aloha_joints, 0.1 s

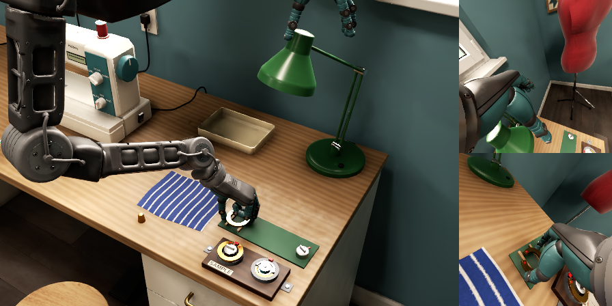R joints 0 26 -70 93 -26 -47 63, 266 -17 21, 1 -1 -100, 91 41 0, 36, tips 15 10 125, 15 78 125, 6 43 71, -10 40 62. L joints 107 28 -99 135 68 -103 150, 393 49 514, 18 -21 -96, -76 -65 0, 96, tips 15 12 123, 21 -106 124, 4 -106 125, -13 -107 122. Torso joints 563. Base. Camera 716 -788 917, -42 67 -62, 85 53 0
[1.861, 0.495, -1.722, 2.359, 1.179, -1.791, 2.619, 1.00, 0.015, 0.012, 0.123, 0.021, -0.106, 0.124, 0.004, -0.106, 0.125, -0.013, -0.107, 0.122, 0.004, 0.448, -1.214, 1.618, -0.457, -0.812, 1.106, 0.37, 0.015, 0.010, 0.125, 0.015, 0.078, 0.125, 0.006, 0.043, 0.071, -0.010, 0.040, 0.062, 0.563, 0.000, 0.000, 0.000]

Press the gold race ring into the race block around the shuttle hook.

[1.861, 0.495, -1.722, 2.359, 1.179, -1.791, 2.619, 1.00, 0.015, 0.012, 0.123, 0.021, -0.106, 0.124, 0.004, -0.106, 0.125, -0.013, -0.107, 0.122, 0.004, 0.453, -1.213, 1.631, -0.452, -0.819, 1.101, 0.22, 0.016, 0.027, 0.123, 0.016, 0.060, 0.122, 0.006, 0.043, 0.068, -0.010, 0.040, 0.059, 0.563, 0.000, 0.000, 0.000]
